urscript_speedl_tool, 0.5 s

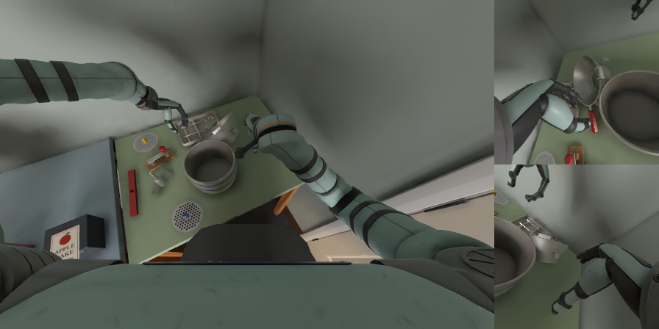R 13 407 334, -6 98 20, -26 -20 95, 81, tips 13 -10 103, 18 89 104, 3 90 105. L -227 423 386, 13 95 -29, -41 -22 -89, 30, tips 13 -18 104, 20 -60 106, 5 -60 105. Base. Camera 641, 0 87 49, 100 0 0

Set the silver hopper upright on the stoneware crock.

speedl(in_tool([0.000, 0.000, 0.000, 0.00, 0.00, 0.00]), a=5) # right
rq_move(0) # right
set_thumb([0.000, 0.000, 0.000]) # right
set_index([0.000, 0.000, 0.000]) # right
set_middle([0.000, 0.000, 0.000]) # right
speedl(in_tool([-0.018, -0.010, -0.008, 0.09, -0.09, 0.69]), a=5) # left
rq_move(162) # left
set_thumb([0.000, 0.000, 0.000]) # left
set_index([0.000, 0.000, 0.000]) # left
set_middle([0.000, 0.000, 0.000]) # left
set_base([0.000, 0.000, 0.000])
